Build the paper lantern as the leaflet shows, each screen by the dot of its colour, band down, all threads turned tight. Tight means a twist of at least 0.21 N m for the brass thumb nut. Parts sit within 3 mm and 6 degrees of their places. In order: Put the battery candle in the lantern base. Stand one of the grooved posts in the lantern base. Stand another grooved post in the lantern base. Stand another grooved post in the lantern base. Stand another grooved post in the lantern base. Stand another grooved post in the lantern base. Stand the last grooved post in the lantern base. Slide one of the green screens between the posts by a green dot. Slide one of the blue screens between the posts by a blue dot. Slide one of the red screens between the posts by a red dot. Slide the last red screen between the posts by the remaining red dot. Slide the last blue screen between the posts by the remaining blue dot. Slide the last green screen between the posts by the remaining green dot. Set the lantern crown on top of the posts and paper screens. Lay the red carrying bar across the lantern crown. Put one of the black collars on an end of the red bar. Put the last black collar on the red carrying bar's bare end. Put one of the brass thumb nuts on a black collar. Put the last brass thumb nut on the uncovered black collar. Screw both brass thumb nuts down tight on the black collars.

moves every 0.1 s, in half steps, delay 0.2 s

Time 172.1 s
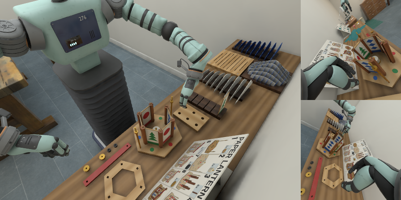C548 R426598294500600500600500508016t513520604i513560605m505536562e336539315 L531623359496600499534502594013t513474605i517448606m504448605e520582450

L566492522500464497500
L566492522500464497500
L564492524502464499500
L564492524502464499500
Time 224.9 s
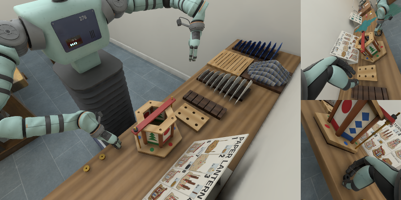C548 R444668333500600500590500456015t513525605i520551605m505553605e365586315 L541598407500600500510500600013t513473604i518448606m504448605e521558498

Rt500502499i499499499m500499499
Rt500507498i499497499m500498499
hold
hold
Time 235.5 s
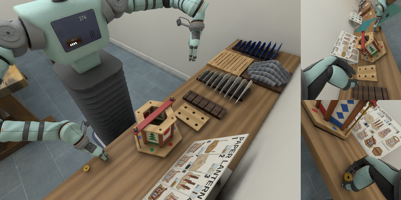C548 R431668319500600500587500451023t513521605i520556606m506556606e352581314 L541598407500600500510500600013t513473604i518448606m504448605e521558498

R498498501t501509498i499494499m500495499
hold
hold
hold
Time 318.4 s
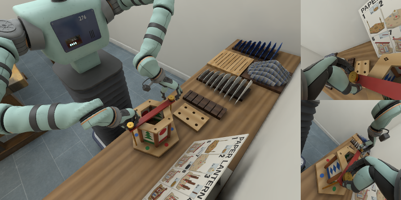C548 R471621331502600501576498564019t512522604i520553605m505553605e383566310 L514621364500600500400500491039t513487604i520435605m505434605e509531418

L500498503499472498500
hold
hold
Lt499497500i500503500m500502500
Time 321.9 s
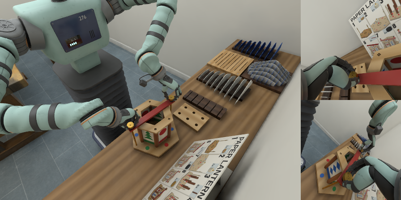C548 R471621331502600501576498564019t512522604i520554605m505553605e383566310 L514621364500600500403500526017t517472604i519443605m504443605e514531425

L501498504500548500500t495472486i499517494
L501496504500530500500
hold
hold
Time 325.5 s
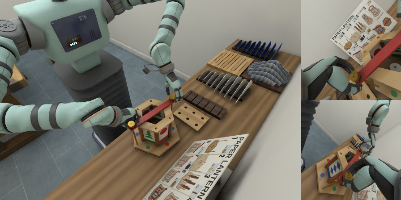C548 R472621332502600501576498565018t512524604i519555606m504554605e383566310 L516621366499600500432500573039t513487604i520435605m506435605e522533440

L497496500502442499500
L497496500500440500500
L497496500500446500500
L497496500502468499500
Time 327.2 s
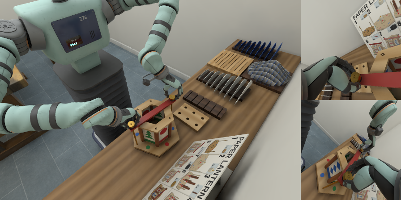C548 R472621331502600501576498564018t512524604i520555606m505554605e383566310 L516621366500600501403500523024t513484604i520446605m506449606e516532427

Lt502478495i499508497m499510495
Lt503467488i498514494m499516492
Lt503474491i498512496m499512494
Lt504475491i497515495m498511495
Lt506476490i497518493m498509495
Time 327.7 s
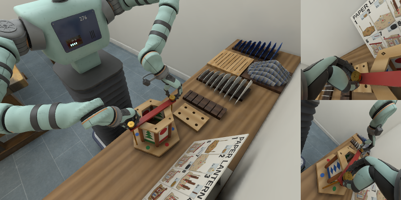C548 R471621331502600501577498564018t512523604i520555605m505554605e382566310 L516621366500600501403500523011t510474603i521446605m507455603e516532427

Lt507473487i497520491m499509495
Li496521491m500503499
Lt508472487i494525490m500508497
Lm500507497
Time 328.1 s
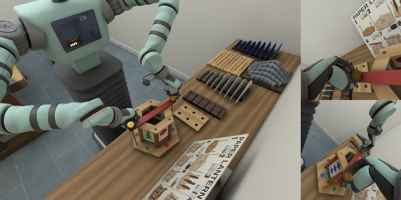C548 R471621331502600501577498564018t512523604i520554605m505554605e382566310 L516621366500600501403500523005t509471602i521445605m504463599e516532427

hold
L496494498t508471487i495527489m499508496
L496478498
L495466496t506477491i495520493m499506497
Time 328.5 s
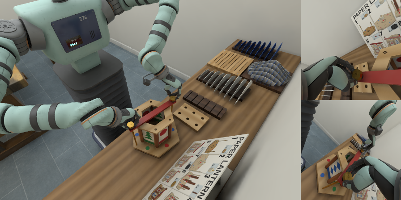C548 R471621331502600501577498564018t512523604i520554605m505553605e382566310 L517621366500600501403500523003t511472603i522446606m505465600e516532427

Rm500488495 L493470498t502494498i498506498m500502498
Rt505532487i498486495m500491496 Lt498506501i501493501m500500499
R499496506 Lt498508501i502491501m500499499
Ri498484493m500488494 Lt497510501i502489501m500488502
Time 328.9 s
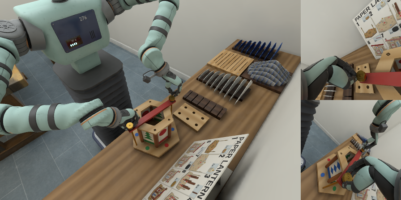C548 R471621331502600501577498564018t511521604i519553605m505552604e382566310 L517617366500600501403500523000t514466602i519453605m505464601e516529428

Lt499513501i500488500m501481503
Lt500517501i500486500m501475504
Lt501513501i499490500m500479503
Lt501507501i499496500
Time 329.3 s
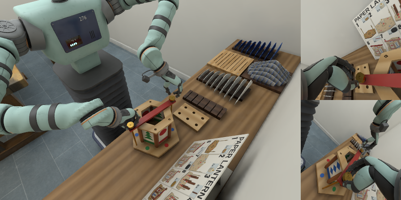C548 R471621331502600501577498564018t511522604i520553605m505553605e382566310 L516616366500600501403500523027t512481604i521437606m506447604e516529428

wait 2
Lm500499500
L498496501m500499500
L494496492
L489496486
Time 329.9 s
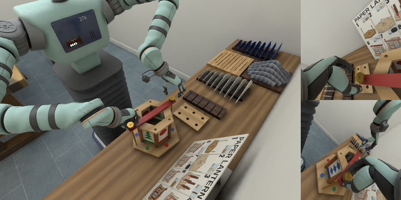C548 R471621331502600501577498564018t511522604i520553605m505553605e382566310 L516616366500600501403500523043t513489605i520433606m505433605e516529428

L493504491
L498512497t500499500e496510488
L498518501t500495499i500503499m500502499e497512490
L498516504t500498500i500502500m500502500
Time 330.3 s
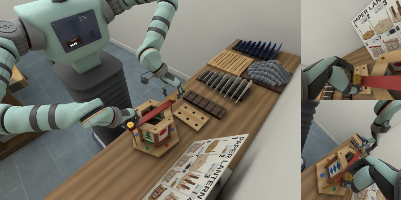C548 R471621331502600501577498564018t511522604i520553605m505553605e382566310 L515617363500600501403500523043t513489605i520433606m505433605e515530425

L498508504t500495500i500503500m500503500
L500500503t500501500i501500500m500501500
Li501500500
Li500499500m500499500
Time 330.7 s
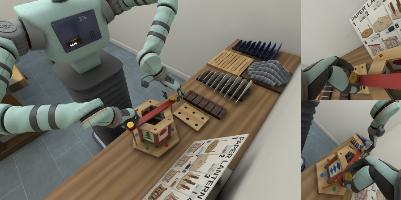C548 R471621331502600501577498564018t511522604i520553605m505553605e382566310 L515621363500600501403500524037t513485605i520436606m505435605e514532424

hold
Rt506530487 Lt500497500i500503500m500502500
Lt500495500i500505500m500504500
Li500505500m500504500
Lt500496500i500506500m500504500
Lt500496500i500506500m500504500
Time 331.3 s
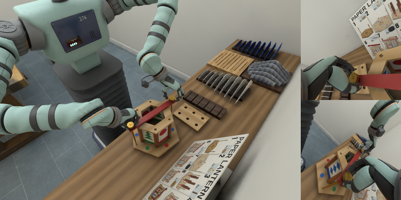C548 R471621331502600501577498564018t512522604i520554605m505553605e382566310 L515621363500600501403500523032t513483604i520439605m505438605e514532424

Lt500496500i500506500m500504500
Lt500496500i500506500m500504500
Lt500501500i500506500m500504500
Lt500501500i500501500m500504500
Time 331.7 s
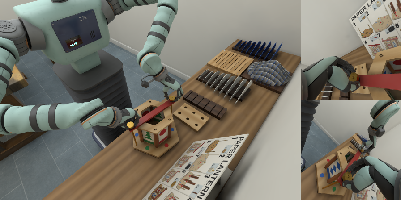C548 R471621331502600501577498564018t512522604i520554605m505553605e382566310 L515621363500600501403500523023t513479605i520446606m505443605e514532424

Lt500493499i499504499m500502500
Lt502479494i498511496m499508497
Lt503467486i497517493m499514493
Lt504465483i497519491m499517491
Lt504465484i496520492m500517492
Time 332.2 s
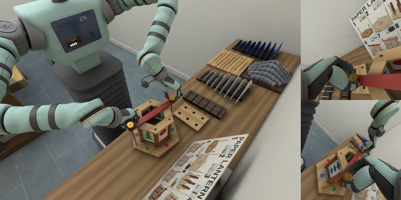C548 R471621331502600501577498564018t512523604i520554605m505553605e382566310 L515621363500600501403500524018t513477604i521448605m505445605e514532424

Lt503468486i496517493m500516493
Lt503471488i495515495m499514494
Lt503470487i497516494m498515494
Rt507532486i497481493m499486494 L498496504500508500500t502475490i496513495m499512495
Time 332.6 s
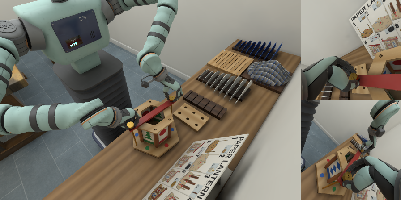C548 R471621331502600501577498564018t512523604i520554605m505553605e382566310 L515621363500600501403500523017t513477604i522449605m506445605e514532424

Rt507534484i497481492m499485493 L498498504500540500500t503471488i496515494m500514494
Ri496480492 L499498506500568500500t504468486i496517493m500516493
L499496506498552501500t503465483i496519491m500517492
Lt500465483m500515492
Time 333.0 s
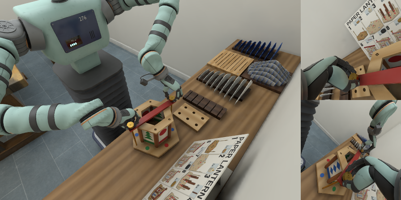C548 R471621331502600501577498564017t512523604i522554605m503552605e382566310 L515621363500600501412500548017t516477604i520448606m504447605e518533431

Lt497466483i497521491m501514493
Li502521491
Lt495469485i500519492m501512494
Lt495468485i494511495m499515493
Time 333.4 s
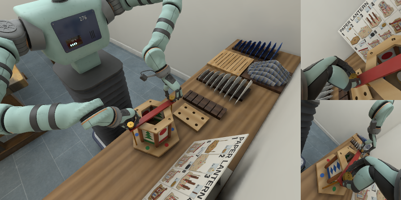C548 R471621331502600501576498564018t512523604i520554605m503552605e382566310 L515621364500600500417500556013t518476604i524453605m505446605e520533433

Lt496467484i493511495m499517492
L501496502
Lt497467484i496513494
hold
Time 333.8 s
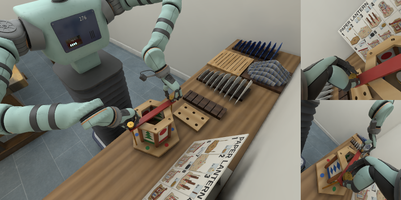C548 R471621331502600501576498565018t512523604i520554605m503553605e383566310 L515621363500600500417500556014t516475604i520452605m505445605e520533433

hold
L504496505499506498500
L504496505499512498500t496467483m499518491
L505496506500514500500
L505496506502512499500
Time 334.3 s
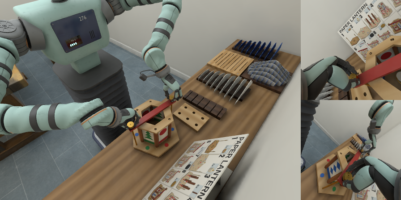C548 R471621331502600501576498565017t512523604i520554605m503553605e383566310 L515621363500600500419500559014t516475604i522453604m504446605e520534434

Rt506533484i497478490m501485492 L505496506502508499500
Lt495468484m503518490
hold
Rt505531485i489480491m501484492
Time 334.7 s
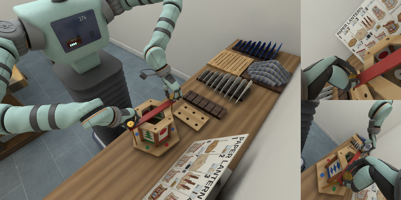C548 R471621331502600501576498564014t513525604i528551604m503553605e383566310 L515621363500600501423500564013t517475604i521453604m503446605e521534435

Rt506532485i488478490m501479490 Lt495469484i496510496m497517492
hold
Ri494476490m501475488
Rt510531485i493476489 Lm499518491
